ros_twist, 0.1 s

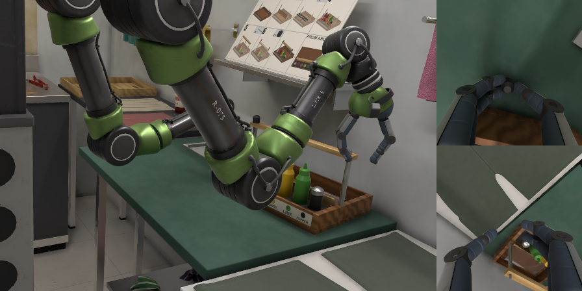R 603 -191 246, 0 0 -100, -79 61 0, 39, tips 0 -29 146, 12 28 147, -12 28 146. L 603 325 20, 0 0 -100, 91 41 0, 13, tips 0 15 145, 12 -15 147, -12 -15 146. Base. Camera -209 -854 532, 53 80 -28, 84 -53 10

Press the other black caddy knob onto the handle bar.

right_twist: {linear: {x: 0.000, y: 0.000, z: 0.000}, angular: {x: 0.00, y: 0.00, z: 0.00}}
right_gripper: {position: 0.039}
right_thumb: {thumb_x: 0.000, thumb_y: 0.000, thumb_z: 0.000}
right_index: {index_x: 0.000, index_y: 0.000, index_z: 0.000}
right_middle: {middle_x: 0.000, middle_y: 0.000, middle_z: 0.000}
left_twist: {linear: {x: 0.000, y: 0.000, z: 0.000}, angular: {x: 0.00, y: 0.00, z: 0.00}}
left_gripper: {position: 0.000}
left_thumb: {thumb_x: 0.000, thumb_y: 0.000, thumb_z: 0.000}
left_index: {index_x: 0.000, index_y: 0.000, index_z: 0.000}
left_middle: {middle_x: 0.000, middle_y: 0.000, middle_z: 0.000}
cmd_vel: {linear: {x: 0.000, y: 0.000}, angular: {z: 0.00}}
